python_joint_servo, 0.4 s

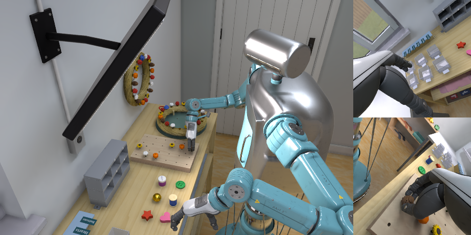R joints 8 39 -17 109 70 -78 -60, 348 -216 30, 0 0 -100, 11 99 0, 17, tips 16 30 124, 24 62 125, 7 62 125. L joints -62 65 77 135 76 -69 22, 323 441 273, 0 0 -100, -100 0 0, 96, tips 15 12 123, 21 -106 124, 4 -106 125. Torso joints 382. Base. Camera 333 990 1026, 6 -83 -56, -100 -7 -1
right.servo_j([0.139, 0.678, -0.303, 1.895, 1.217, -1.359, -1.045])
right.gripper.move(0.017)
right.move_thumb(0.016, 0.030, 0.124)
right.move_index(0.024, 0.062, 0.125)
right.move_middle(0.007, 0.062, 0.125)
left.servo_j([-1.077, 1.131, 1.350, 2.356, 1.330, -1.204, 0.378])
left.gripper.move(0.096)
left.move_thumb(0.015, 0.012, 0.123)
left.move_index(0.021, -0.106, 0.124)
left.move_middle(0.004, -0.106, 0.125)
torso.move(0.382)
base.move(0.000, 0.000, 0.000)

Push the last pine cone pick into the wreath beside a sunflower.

right.servo_j([0.162, 0.756, -0.202, 2.021, 1.296, -1.425, -0.879])
right.gripper.move(0.002)
right.move_thumb(0.019, 0.060, 0.111)
right.move_index(0.021, 0.046, 0.119)
right.move_middle(0.006, 0.046, 0.118)
left.servo_j([-1.077, 1.131, 1.350, 2.356, 1.329, -1.204, 0.380])
